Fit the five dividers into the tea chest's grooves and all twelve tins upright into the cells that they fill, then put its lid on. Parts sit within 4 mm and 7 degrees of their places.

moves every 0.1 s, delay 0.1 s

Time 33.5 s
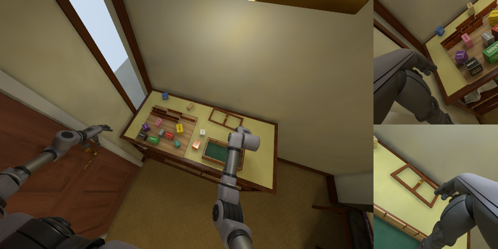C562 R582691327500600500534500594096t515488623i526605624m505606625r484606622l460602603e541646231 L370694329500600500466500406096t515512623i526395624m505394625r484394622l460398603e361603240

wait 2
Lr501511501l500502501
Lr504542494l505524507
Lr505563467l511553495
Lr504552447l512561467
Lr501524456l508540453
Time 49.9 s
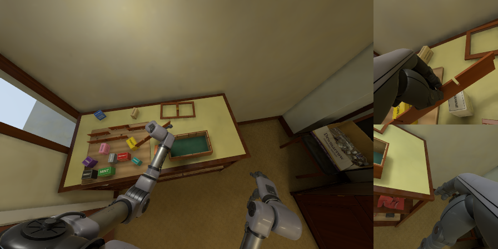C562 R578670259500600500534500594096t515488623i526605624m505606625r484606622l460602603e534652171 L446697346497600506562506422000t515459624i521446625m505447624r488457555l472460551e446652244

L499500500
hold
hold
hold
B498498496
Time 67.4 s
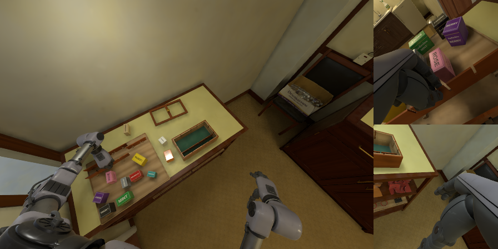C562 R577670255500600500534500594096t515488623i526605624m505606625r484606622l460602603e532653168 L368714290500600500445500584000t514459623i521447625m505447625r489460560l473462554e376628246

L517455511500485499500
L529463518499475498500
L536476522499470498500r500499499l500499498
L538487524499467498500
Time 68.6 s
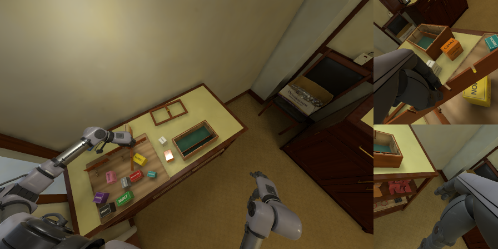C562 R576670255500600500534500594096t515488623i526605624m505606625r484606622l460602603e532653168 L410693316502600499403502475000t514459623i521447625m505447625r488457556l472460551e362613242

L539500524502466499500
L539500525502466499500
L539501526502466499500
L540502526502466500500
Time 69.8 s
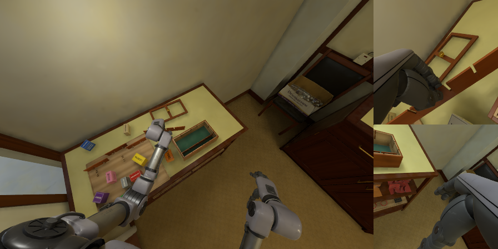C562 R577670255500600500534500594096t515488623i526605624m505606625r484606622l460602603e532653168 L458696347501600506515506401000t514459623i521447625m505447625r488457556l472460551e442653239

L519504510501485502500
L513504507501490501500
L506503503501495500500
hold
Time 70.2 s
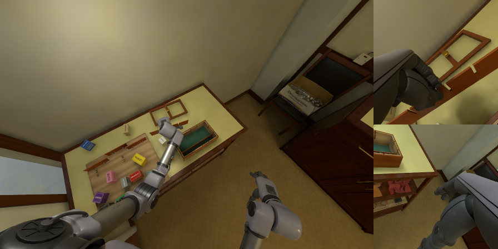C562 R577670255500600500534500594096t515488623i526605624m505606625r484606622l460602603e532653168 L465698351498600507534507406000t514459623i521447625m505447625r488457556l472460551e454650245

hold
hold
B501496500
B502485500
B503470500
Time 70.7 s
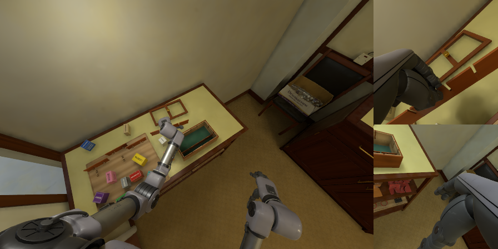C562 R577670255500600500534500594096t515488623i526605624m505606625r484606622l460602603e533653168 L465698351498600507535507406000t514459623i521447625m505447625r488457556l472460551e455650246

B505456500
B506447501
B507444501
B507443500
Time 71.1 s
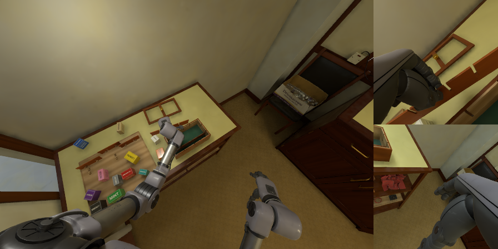C562 R585665255500600500533500594096t515488623i526605624m505606625r484606622l460602603e541647168 L473692350498600507535507407000t514459623i521447625m505447625r488457556l472460551e463644244

B506449500
B505459500
B504472500
B502487500
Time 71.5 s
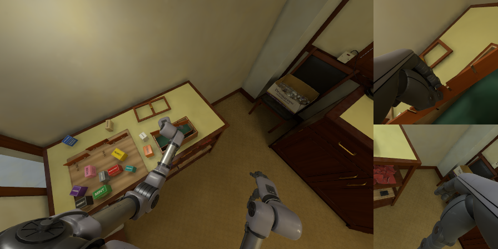C562 R581669251500600500533500594096t515488623i526605624m505606625r484606622l460602603e538651163 L469696346498600507535507407000t514459623i521447625m505447625r488457556l472460551e460648240

hold
hold
hold
Li498523488m500519489
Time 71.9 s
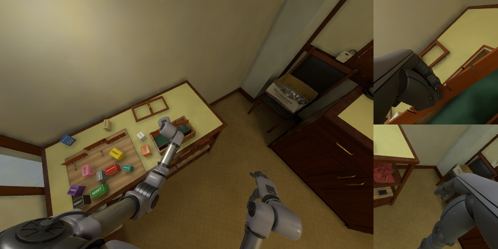C561 R581670257500600500534500594096t515488623i526605624m505606625r484606622l460602603e536652169 L470697353498600507534507406000t514459623i521447625m505447625r488457556l472460551e459649247

hold
hold
L500504499501499500500
L500508498502499499500
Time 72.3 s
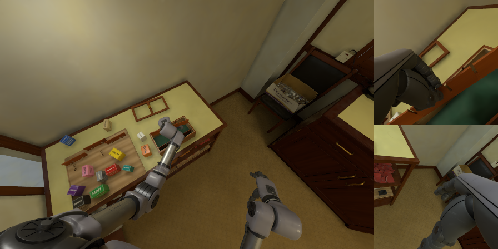C561 R581670256500600500534500594096t515488623i526605624m505606625r484606622l460602603e536652169 L470697353498600507534508406000t514459623i521447625m505447625r488457556l472460551e459649247

L500509498502499499500
L500507499502499500500
L500507500
L500508499
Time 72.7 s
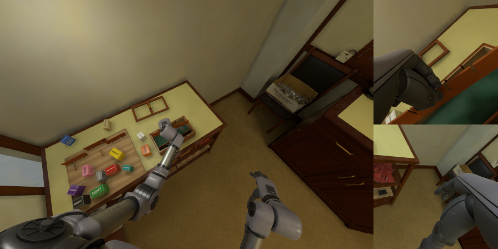C562 R581670257500600500534500594096t515488623i526605624m505606625r484606622l460602603e536652169 L470700352498600510536510407000t514459623i521447625m505447625r488457556l472460551e459650246

L500508500500497500500
L500508500500494500500
L501507500500493500500
L500507499500492500500
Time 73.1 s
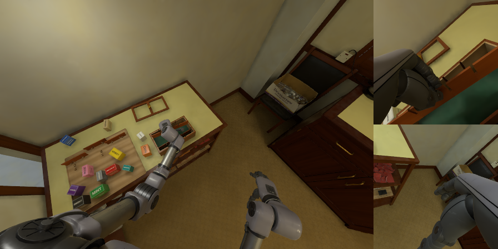C562 R581670257500600500534500594096t515488623i526605624m505606625r484606622l460602603e536652169 L470704352498599510541510409000t514459623i521447625m505447625r488457556l472460551e459649247

L500508499500493500500
L501507500500494500500
L501505500t508465480
hold
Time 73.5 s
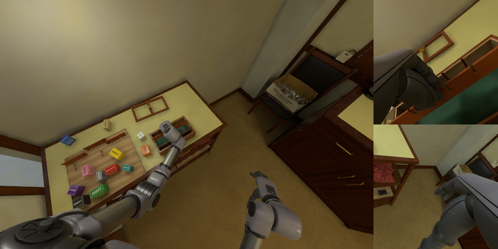C562 R581670256500600500534500594096t515488623i526605624m505606625r484606622l460602603e536652169 L470707352497599509549510413000t514459623i521447625m505447625r488457556l472460551e460648249

hold
hold
L499500500
L499499500501501501500
hold
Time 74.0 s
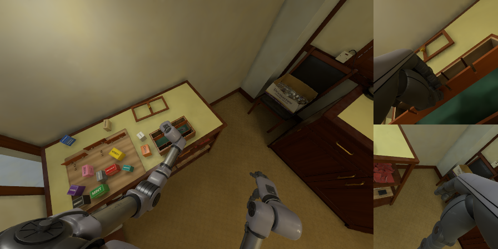C561 R581670257500600500534500594096t515488623i526605624m505606625r484606622l460602603e536652169 L470708351496599510550510414000t515460623i521447625m505447625r488457556l472460551e460648248

L500500500500500500500
hold
hold
hold
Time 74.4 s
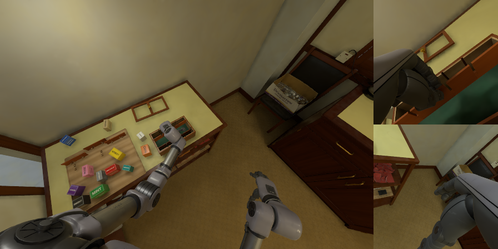C562 R581670257500600500534500594096t515488623i526605624m505606625r484606622l460602603e536652169 L470708352496599510549511414000t516460623i521447625m505448625r488457556l472460551e460648248

L500501500500503500500
L500501500500506501500
L500502499t505465480
L500502500501502500500
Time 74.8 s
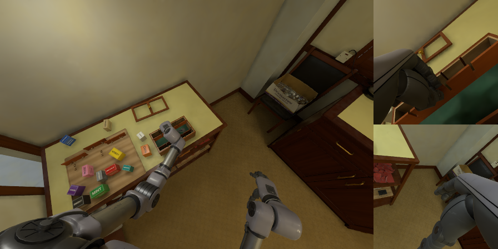C561 R581670256500600500534500594096t515488623i526605624m505606625r484606622l460602603e536652169 L470708351496599510544511411000t516460623i521447625m505448625r488457556l472460551e460649248

L500502500
L499502500500500500500
hold
L499501502
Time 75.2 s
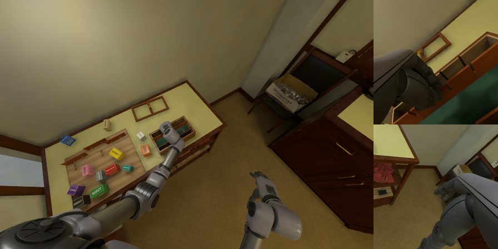C562 R581670256500600500534500594096t515488623i526605624m505606625r484606622l460602603e536652169 L470709351496599511544511411000t515460623i521447625m505448625r488457556l472460551e459649248

hold
L500500500
L501500499
L501500498
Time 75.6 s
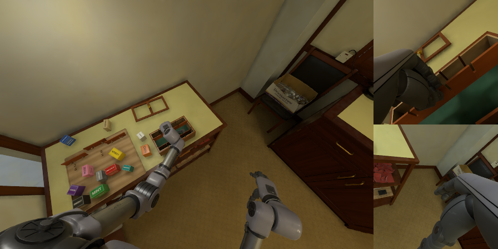C562 R581670257500600500534500594096t515488623i526605624m505606625r484606622l460602603e536652169 L470709352496599511544511411000t515460623i521447625m505448625r488457556l472460551e459649248

L501500498
hold
L500501500
hold
L500502501
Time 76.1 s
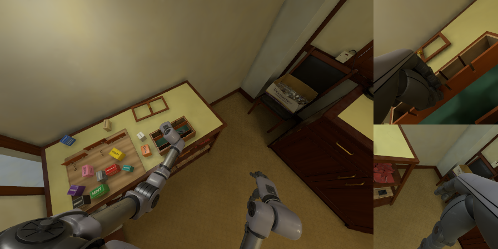C561 R581670257500600500534500594096t515488623i526605624m505606625r484606622l460602603e536652169 L470709351496599511544511411000t515460623i521447625m505448625r488457556l472460551e459649247

L500502501
L500501500
hold
hold
hold
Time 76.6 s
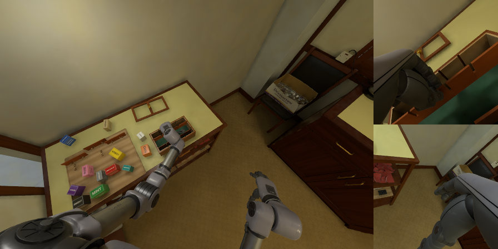C561 R581670256500600500534500594096t515488623i526605624m505606625r484606622l460602603e536652169 L470710351496599511544511411000t515460623i521447625m505448625r488457556l472460551e459649248

L500502500
L500504501
L500505501
L500504500
L500505499
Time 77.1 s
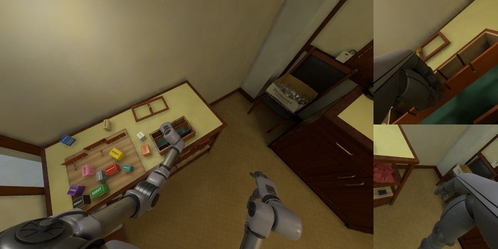C562 R581670257500600500534500594096t515488623i526605624m505606625r484606622l460602603e536652169 L470712352496599511544511411000t515460623i521447625m505448625r488457556l472460551e459649248

L500506500
L500505501
L500504500
L500503500
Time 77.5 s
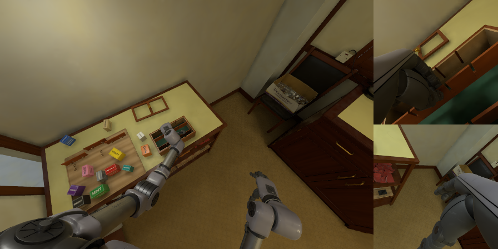C562 R581670257500600500534500594096t515488623i526605624m505606625r484606622l460602603e536652169 L470714352496599511544511411000t515460623i521447625m505448625r488457556l472460551e459649249

hold
L500501500
hold
hold
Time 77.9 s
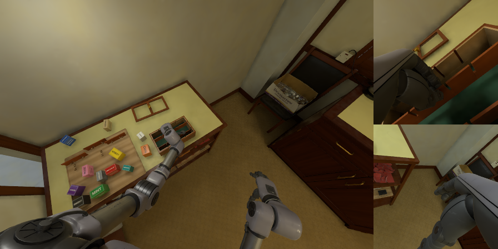C561 R581670257500600500534500594096t515488623i526605624m505606625r484606622l460602603e536652169 L470715352496599511544511411000t515460623i521447625m505448625r488457556l472460551e459649249

hold
L500503500
L500507500
L500509500
L500510500
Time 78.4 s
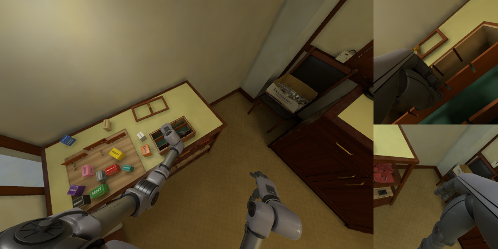C561 R581670256500600500534500594096t515488623i526605624m505606625r484606622l460602603e536652169 L470717351496599511544511411000t515460623i521447625m505448625r488457556l472460551e459648250

L500508500
L500505500t503473486i498518491m500513492
Lt501490497i499506498m500505498
Lt500501500i500499500m500499500
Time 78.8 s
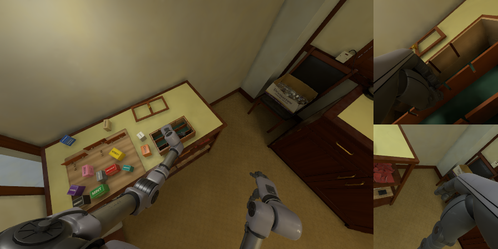C562 R581670257500600500534500594096t515488623i526605624m505606625r484606622l460602603e536652169 L470720351496599511544511411000t515460623i521447625m505448625r488457556l472460551e459648251

hold
Li500499500
Lt500500499m500499500
Lt500502500i500497500m500497500
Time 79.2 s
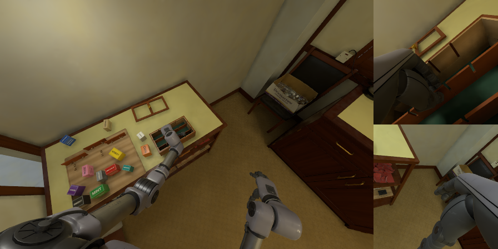C561 R581670256500600500534500594096t515488623i526605624m505606625r484606622l460602603e536652169 L470720351496599511544511411002t515462624i521445626m505446625r488457556l472460551e459648251

Lt500504499i500496499m500496499
L500498500
L499489500t500501500m500497500r500501503l500501503
L497478500t500502501i500497500m500497500r500501505l500501504
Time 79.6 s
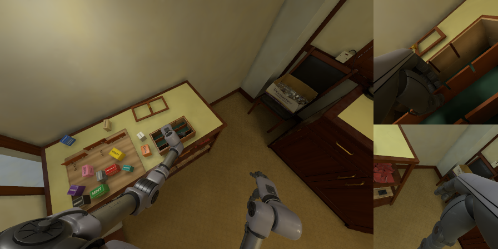C561 R581670257500600500534500594096t515488623i526605624m505606625r484606622l460602603e536652169 L470719351496599511544511411009t515465623i521441625m505442625r488457556l472460551e459648251

L488468498r500501506l500501504
L477463496m500498500r500501506l500501505
L460471494499499500500r500501505
L445481493498498500500l500501504
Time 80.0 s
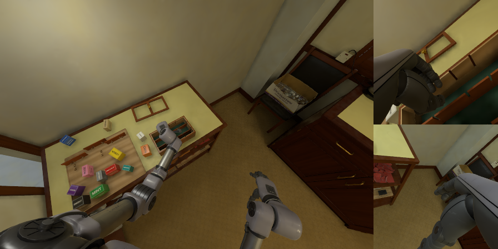C561 R581670256500600500534500594096t515488623i526605624m505606625r484606622l460602603e536652169 L463705350497599511544511411013t515467624i522439625m505440625r489459563l473461556e456650245

L437489491498498500500r500501502l500501502
L436493490
L437496490499499500500
L437497491498498499500
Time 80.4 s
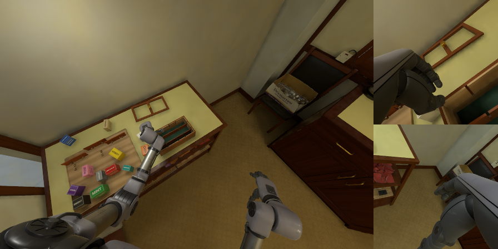C561 R581670256500600500534500594096t515488623i526605624m505606625r484606622l460602603e536652169 L433701346497600508546509412013t515467624i522439625m505439625r489460566l473462559e431653240

L435497491498498499500
L435497491498498500500
L436498490
L437500491499499500500
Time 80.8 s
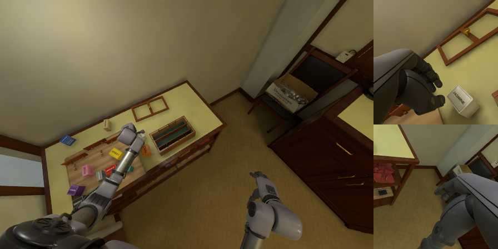C562 R581670256500600500534500594096t515488623i526605624m505606625r484606622l460602603e537652169 L409700342498600506549506413013t515467624i522439625m505439625r489460566l473462559e411649238

L436501490499498499500
L437501491498498499500
L438502491
L438503491499499500500
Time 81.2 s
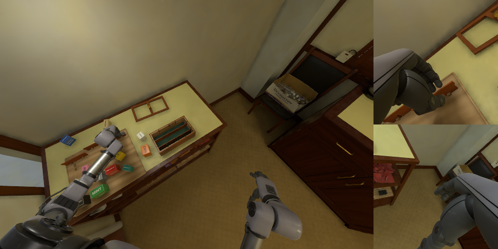C562 R581670256500600500534500594096t515488623i526605624m505606625r484606622l460602603e537652169 L381700338498600503550504414013t515467624i522439625m505439625r489460566l473462559e386636236

L438504490499498499500
L436504490499498499500
L437505490498498500500
L440507491
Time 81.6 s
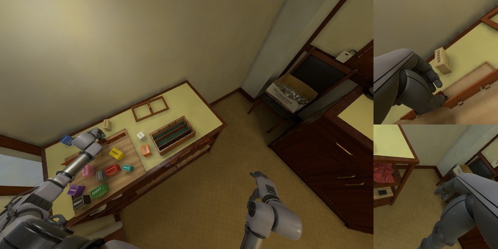C561 R581670256500600500534500594096t515488623i526605624m505606625r484606622l460602603e536652169 L350702334500600501553501415013t515467624i522439625m505439625r489460566l473462559e371621238

L453511493499499500500
L465516494
L481518497
L492516499
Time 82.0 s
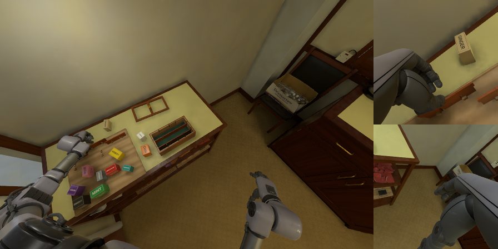C561 R581670256500600500534500594096t515488623i526605624m505606625r484606622l460602603e536652169 L334708331500600500553500415013t515467624i522439625m505439625r489460566l473462559e374622243

L499510500
hold
hold
hold
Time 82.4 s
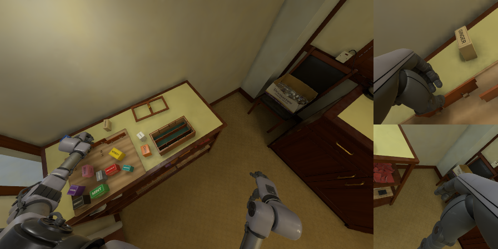C562 R581670257500600500534500594096t515488623i526605624m505606625r484606622l460602603e536652169 L334711331500600500553500415013t515467624i522439625m505439625r489460566l473462559e376624244

L500504500
L499509500500499500500
L499514500
L500516500i500501500m500501500
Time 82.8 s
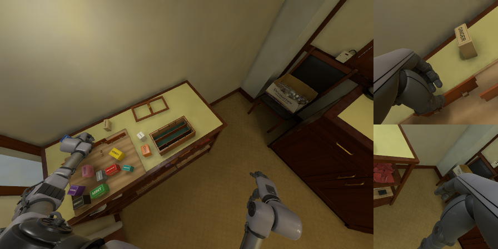C561 R581670256500600500534500594096t515488623i526605624m505606625r484606622l460602603e536652169 L333714331500600500554500416013t515467624i522439625m505439625r489460566l473462559e379627246

L500514500t500496500i500504500m500504500
L500511500
L500507500500500500500i500504500m500504500
L501505500t500497500i500504500m500504500
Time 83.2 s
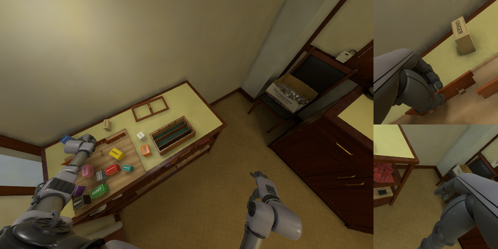C561 R581670257500600500534500594096t515488623i526605624m505606625r484606622l460602603e536652169 L333719331500600500554500416006t515464624i521442625m505443625r489460566l473462559e383630251

Lt500497500i500504500m500504500
Lt500497500i500504500m500504500
Lt500501500i500505500m500499500
Lt502486495i500506497m500506497r500500499l500500499
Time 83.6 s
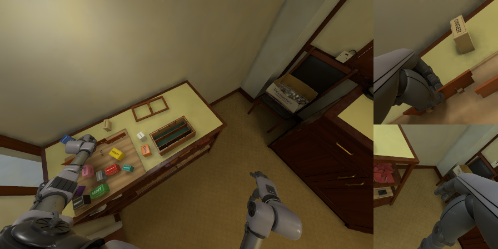C561 R581670257500600500534500594096t515488623i526605624m505606625r484606622l460602603e536652169 L334720331500600500554500416002t515463625i521446626m505446625r489460566l473462559e384630251

Lt504471487i499513494m500513493r500500497l500500497
Lt506461477i499518490m500518489
L499498500t506463478r500500497
L499489500t506464479i498520490m500519489r500500497l500500498
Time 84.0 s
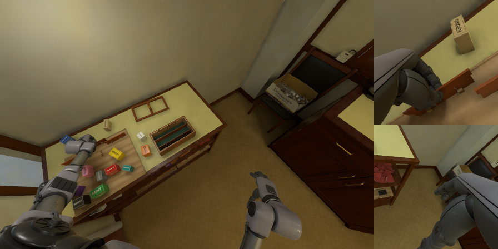C561 R581670257500600500534500594096t515488623i526605624m505606625r484606622l460602603e536652169 L333719331500600500554500416000t514459623i521446625m505446625r489460563l473462556e384630251

L500477500l500500498
L501464500r500500497l500500498
L507455501500502500500r500499497l500499498
L524456504500506500500
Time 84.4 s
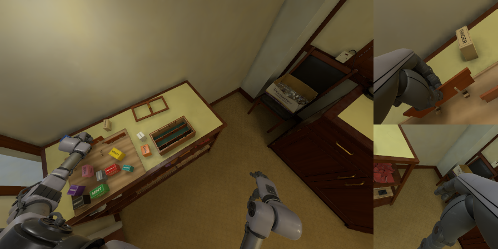C562 R581670256500600500534500594096t515488623i526605624m505606625r484606622l460602603e536652169 L334708331499600500554501416000t514459623i521446625m505447625r489460560l473462554e376624244

L542464507500511499500r500499498l500499498
L557477508500514499500
L562489509500515499500r500499498l500499498
L564495509501516499500
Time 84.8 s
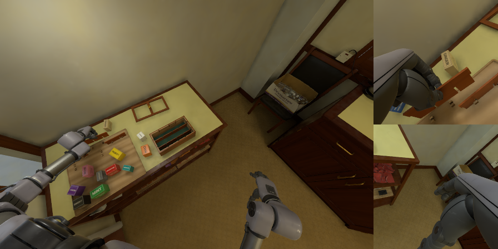C561 R581670257500600500534500594096t515488623i526605624m505606625r484606622l460602603e536652169 L352695334499600501540501408000t515459623i521446625m505447625r488459557l473461552e364610238

L565495511501517499500
L562496510500516499500
L564496511501517500500
L564497510501517500500
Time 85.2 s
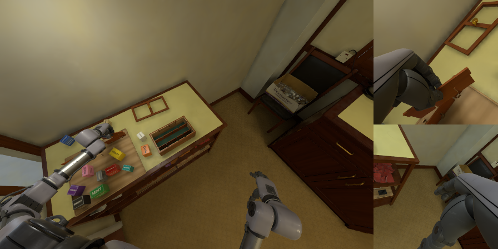C561 R581670257500600500534500594096t515488623i526605624m505606625r484606622l460602603e536652169 L383693339499600502513502401000t515459623i521446625m505447625r488458556l472460551e372622236

L563498510501516499500
L562499510501516499500
L563499510501516500500
L564500510500516500500
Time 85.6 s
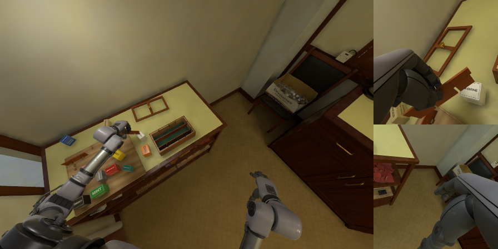C561 R581670256500600500534500594096t515488623i526605624m505606625r484606622l460602603e536652170 L411692343500600504489504401000t515459623i521446625m505447625r488458556l472460551e389637238

L562500510500516499500
L562501510501516499500
L563502510501516500500
L563503510501516500500
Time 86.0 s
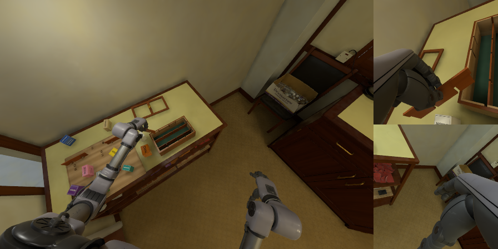C561 R581670256500600500534500594096t515488623i526605624m505606625r484606622l460602603e536652169 L438693347501600504466505406000t515459623i521446625m505447625r488458556l472460551e412648243

L562503510501516499500
L562503510500516499500
L562503510500516499500
L561503510501515499500
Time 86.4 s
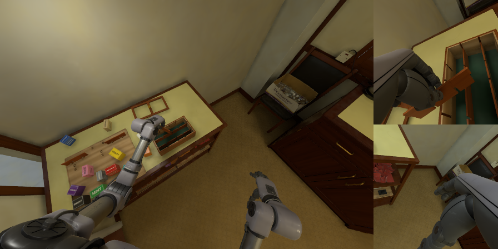C562 R581670256500600500534500594096t515488623i526605624m505606625r484606622l460602603e536652170 L462694351503600504446505416000t515459623i521446625m505447625r488458556l472460551e429651249

L557504509501514500500
L549505507501512500500
L540506506500510499500
L525509504500507499500
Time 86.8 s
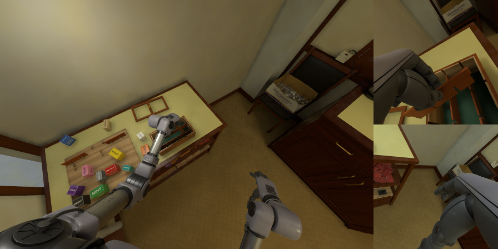C561 R581670256500600500534500594096t515488623i526605624m505606625r484606622l460602603e536652169 L487696355505600504430506429000t515459623i521446625m505447625r488458556l472460551e451647258

L514509503
L505506501500501500500
hold
Lt507465480i498521489m500519488r500499500l500499500
